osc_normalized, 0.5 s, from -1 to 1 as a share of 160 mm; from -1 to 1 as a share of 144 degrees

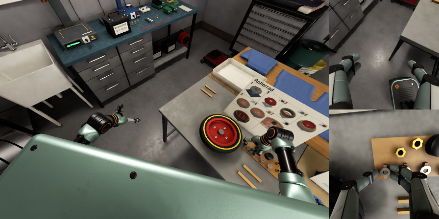R 418 -454 24, 0 0 -100, -60 -80 0, 25, tips 0 -22 145, 12 20 146, -12 21 146. L 402 300 151, 60 -11 -79, -18 -98 0, 107, tips 0 63 145, 12 -61 147, -12 -62 147. Base. Camera 117 16 797, 50 12 -86, 23 -97 0

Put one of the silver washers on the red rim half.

[0.000, -0.002, 0.003, -0.001, 0.001, 0.005, 0.75, 0.000, 0.027, -0.003, 0.000, -0.035, -0.002, 0.000, -0.031, -0.003, 0.000, 0.000, 0.000, 0.000, 0.000, 0.000, -0.70, 0.000, 0.000, 0.000, 0.000, 0.000, 0.000, 0.000, 0.000, 0.000, 0.000, 0.000, 0.000]
